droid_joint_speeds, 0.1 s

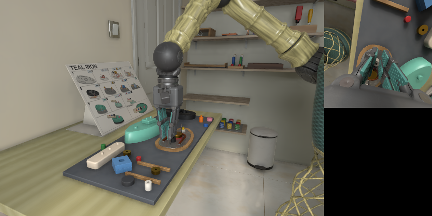R joints 129 15 41 99 -50 -55 -5, 741 -22 69, -1 0 -100, 85 -52 -1, 14. Torso joints 511. Camera 830 582 306, -11 -96 -25, -99 12 0

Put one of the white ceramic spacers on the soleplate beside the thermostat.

[0.01, -0.02, 0.00, 0.01, 0.01, 0.01, 0.02, 0.91, 0.000]
